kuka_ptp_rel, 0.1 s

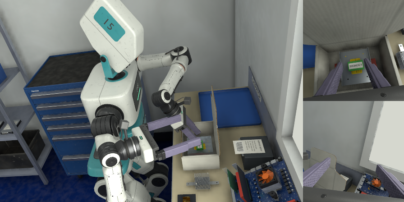R joints 7 39 68 142 -83 87 -2, 358 -345 334, 91 42 -7, 42 -91 4, 128. L joints 100 -10 -92 101 -108 95 110, 389 -118 85, 49 0 -87, 0 -100 0, 60. Torso joints 306. Base. Camera 400 -1040 946, -16 81 -57, 98 7 -17

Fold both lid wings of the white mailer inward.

L: PTP_REL {A1 1.41, A2 1.30, A3 2.00, A4 1.23, A5 1.73, A6 1.39, A7 -0.39}
